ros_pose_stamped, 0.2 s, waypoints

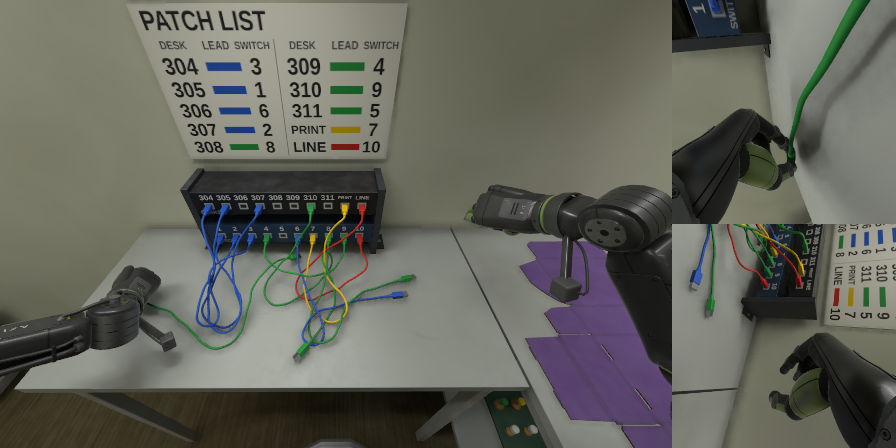R 494 -309 1006, 63 -33 -71, 46 89 0, 15, tips 15 26 124, 15 68 125, 6 43 75, -10 40 66, -21 39 60. L 439 489 826, 17 79 -59, -98 21 0, 1, tips 15 -34 124, 22 -57 126, 7 -44 64, -10 -41 57, -21 -40 52. Base. Head 0 42. Camera 106 0 1349, 75 0 -67, 0 -100 0
right_pose: {position: {x: 0.4940, y: -0.3087, z: 1.0061}, orientation: {x: 0.220, y: 0.898, z: -0.091, w: 0.371}}
right_gripper: {position: 0.0150}
right_thumb: {thumb_x: 0.0151, thumb_y: 0.0258, thumb_z: 0.1242}
right_index: {index_x: 0.0150, index_y: 0.0680, index_z: 0.1252}
right_middle: {middle_x: 0.0061, middle_y: 0.0435, middle_z: 0.0748}
right_ring: {ring_x: -0.0103, ring_y: 0.0404, ring_z: 0.0658}
right_little: {little_x: -0.0212, little_y: 0.0388, little_z: 0.0596}
left_pose: {position: {x: 0.4388, y: 0.4890, z: 0.8255}, orientation: {x: -0.562, y: 0.693, z: 0.285, w: 0.350}}
left_gripper: {position: 0.0010}
left_thumb: {thumb_x: 0.0149, thumb_y: -0.0344, thumb_z: 0.1241}
left_index: {index_x: 0.0217, index_y: -0.0567, index_z: 0.1264}
left_middle: {middle_x: 0.0067, middle_y: -0.0442, middle_z: 0.0644}
left_ring: {ring_x: -0.0101, ring_y: -0.0410, ring_z: 0.0572}
left_little: {little_x: -0.0212, little_y: -0.0404, little_z: 0.0520}
base: {forward: 0.0000, left: 0.0000, turn_left: 0.000}
head: {pan: 0.000, tilt: 0.726}

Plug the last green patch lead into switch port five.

right_pose: {position: {x: 0.4931, y: -0.3084, z: 1.0068}, orientation: {x: 0.221, y: 0.897, z: -0.090, w: 0.371}}
right_gripper: {position: 0.0154}
right_thumb: {thumb_x: 0.0152, thumb_y: 0.0259, thumb_z: 0.1242}
right_index: {index_x: 0.0148, index_y: 0.0682, index_z: 0.1252}
right_middle: {middle_x: 0.0060, middle_y: 0.0433, middle_z: 0.0747}
right_ring: {ring_x: -0.0104, ring_y: 0.0405, ring_z: 0.0658}
right_little: {little_x: -0.0214, little_y: 0.0388, little_z: 0.0590}
left_pose: {position: {x: 0.4233, y: 0.4856, z: 0.8747}, orientation: {x: -0.522, y: 0.727, z: 0.258, w: 0.363}}
left_gripper: {position: 0.0000}
left_thumb: {thumb_x: 0.0179, thumb_y: -0.0485, thumb_z: 0.1195}
left_index: {index_x: 0.0189, index_y: -0.0403, index_z: 0.1199}
left_middle: {middle_x: 0.0067, middle_y: -0.0447, middle_z: 0.0629}
left_ring: {ring_x: -0.0104, ring_y: -0.0414, ring_z: 0.0568}
left_little: {little_x: -0.0209, little_y: -0.0408, little_z: 0.0516}
base: {forward: 0.0001, left: 0.0000, turn_left: 0.000}
